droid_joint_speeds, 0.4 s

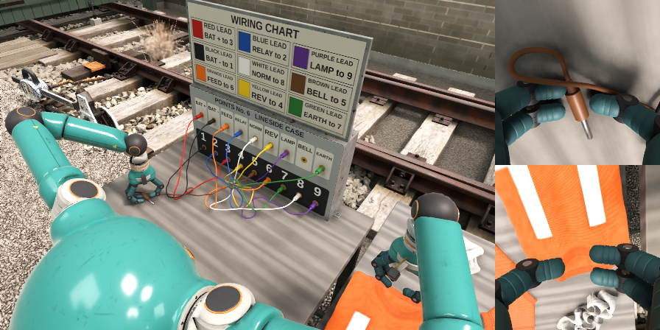R joints 104 112 -67 108 110 -98 -56, 394 -449 1034, -1 0 -100, 18 98 0, 21, tips 0 -20 129, 12 18 131, -12 19 130. L joints 90 110 -83 132 -87 68 18, 341 379 849, -2 1 -100, 90 -43 -2, 20, tips 0 19 129, 12 -18 130, -12 -18 130. Torso joints 414. Base. Camera -148 -446 1705, 63 48 -62, 62 -79 1

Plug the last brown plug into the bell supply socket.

[0.00, 0.00, 0.00, 0.00, 0.00, 0.00, 0.00, 0.83, 0.000, 0.000, 0.000, 0.000, 0.000, 0.000, 0.000, 0.000, 0.000, -0.01, 0.00, 0.00, 0.00, -0.01, -0.01, 0.02, 0.91, 0.000, -0.013, 0.000, 0.000, 0.011, -0.001, 0.000, 0.015, -0.002, 0.000, 0.000, 0.000, 0.000]
